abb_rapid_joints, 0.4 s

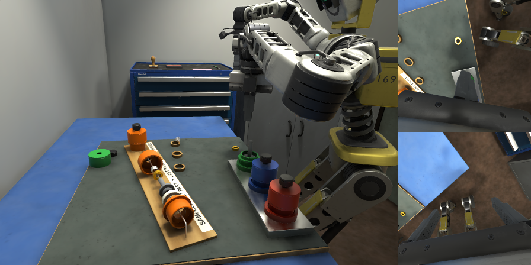R joints 137 38 -123 110 -56 79 -122, 391 -157 1045, 0 0 -100, 0 -100 0, 110. L joints 70 70 -56 138 97 -105 -23, 290 249 965, 0 0 -100, -100 0 0, 0. Torso joints 371. Base. Camera 218 941 1170, 28 -89 -35, -95 -30 3
T_ROB_R: MoveAbsJ [136.8,37.6,-122.6,109.6,-56.2,79.1,-121.9], vmax, fine, tool0;
T_ROB_R: g_MoveTo 110.0;
T_ROB_L: MoveAbsJ [69.9,70.4,-55.6,138.3,97.1,-105.0,-23.3], vmax, fine, tool0;
T_ROB_L: g_MoveTo 0.0;
Set_torso [370.8];
Set_base [0.0,0.0,0.0];

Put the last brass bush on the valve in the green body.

T_ROB_R: MoveAbsJ [136.8,37.5,-122.6,109.5,-56.2,79.1,-121.9], vmax, fine, tool0;
T_ROB_L: MoveAbsJ [68.4,69.1,-56.9,138.0,94.4,-103.9,-22.9], vmax, fine, tool0;
